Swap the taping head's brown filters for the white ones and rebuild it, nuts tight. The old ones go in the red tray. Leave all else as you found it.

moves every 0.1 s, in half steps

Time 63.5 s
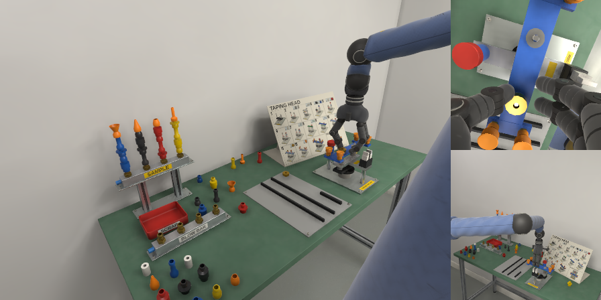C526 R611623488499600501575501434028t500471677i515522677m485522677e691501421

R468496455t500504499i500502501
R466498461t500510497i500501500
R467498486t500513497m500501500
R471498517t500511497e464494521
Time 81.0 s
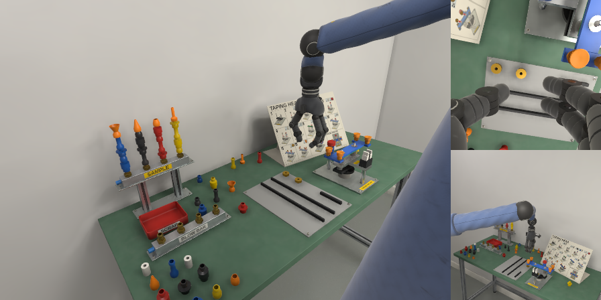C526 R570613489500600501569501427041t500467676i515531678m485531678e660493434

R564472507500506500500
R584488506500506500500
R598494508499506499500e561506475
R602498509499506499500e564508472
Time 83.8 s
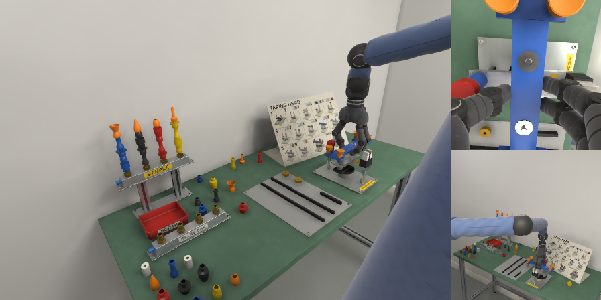C526 R615626494500600500559500420032t500472676i515527677m485527677e690504422

R498456496
R496456496
R490458493
R475464486
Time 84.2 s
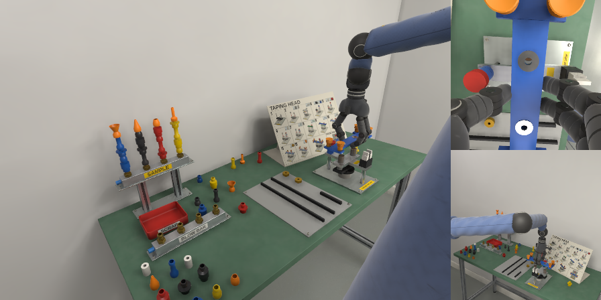C526 R614618493500600501559501420032t500472676i515527677m485527677e690500421

R458474475
R443484467
R432494462e467492519
R427500458e463492520
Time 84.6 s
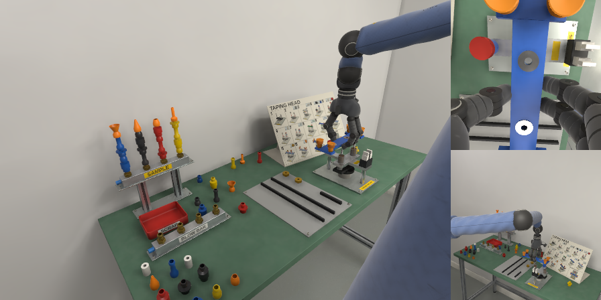C526 R601616487500600501559500420032t500472676i515527677m485527677e686498423

R426500457e461498522
R427500458e461502522
R427502458e461502522
R427508458e461504522
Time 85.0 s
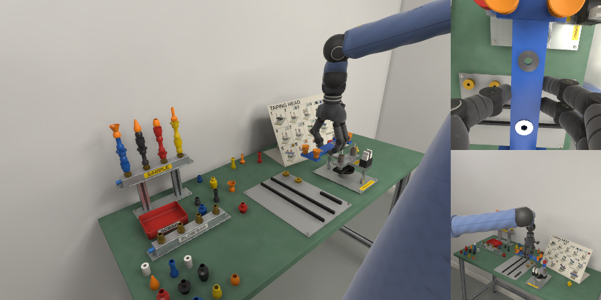C526 R586618478500600500559500419032t500472676i515527677m485527677e677497427

R432518459e457508523
R436530461e456516525
R437538465e456520525
R443546467
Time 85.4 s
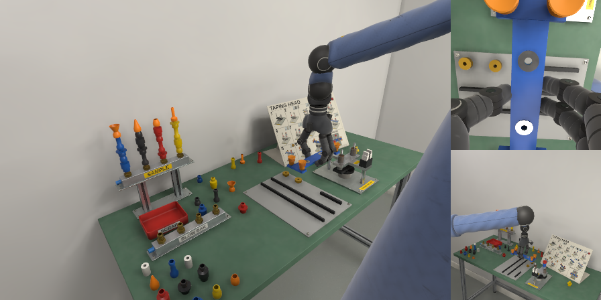C526 R572626471500600500559500420032t500472676i515527677m485527677e667498433

R449554470
R453556471
R453558471
R455560472
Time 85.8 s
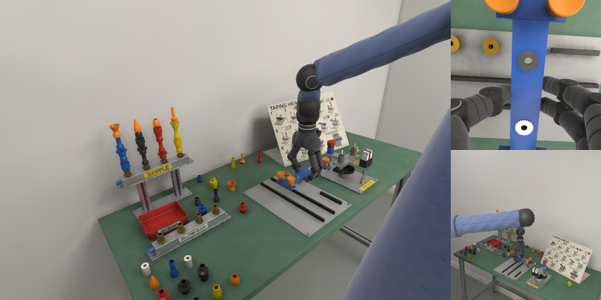C526 R562639465500600500559500420032t500472676i515527677m485527677e658505438

R456558474e456532519
R462550476
R469538480
R481522488
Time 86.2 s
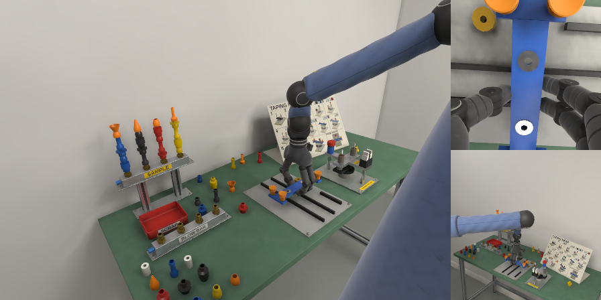C526 R555650461500600500559500420032t500472676i515527677m485527677e649511441

R493506493
hold
hold
hold
hold
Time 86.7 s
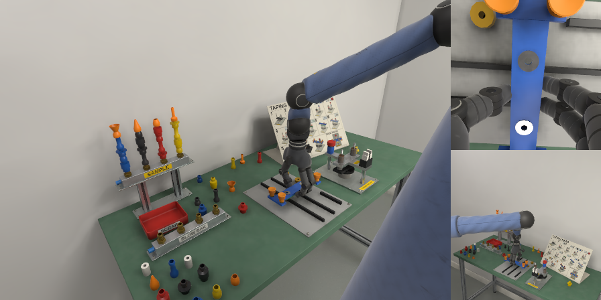C526 R554651461500600500559500420032t500472676i515527677m485527677e648512442

hold
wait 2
R498504496
R496512496
R496516496
